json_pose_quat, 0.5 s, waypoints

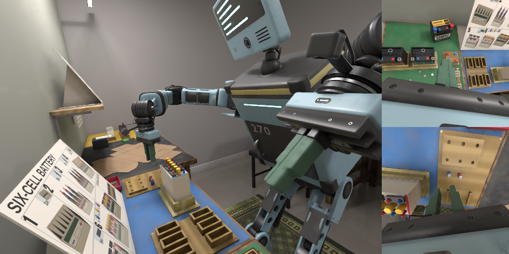R 531 -248 130, 0 1 -100, 33 -95 -1, 20. L 496 342 284, 69 -17 -70, -24 -97 0, 0. Base. Camera 674 485 408, -41 -88 -22, -89 44 -10
{"right": {"position": [0.531, -0.248, 0.130], "rotation": [0.003, -0.986, -0.165, -0.002], "gripper": 0.020}, "left": {"position": [0.496, 0.342, 0.284], "rotation": [0.048, 0.916, -0.112, 0.383], "gripper": 0.000}, "base": [0.000, 0.000, 0.000]}

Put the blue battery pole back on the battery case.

{"right": {"position": [0.535, -0.259, 0.058], "rotation": [0.002, -1.000, -0.002, 0.000]}}
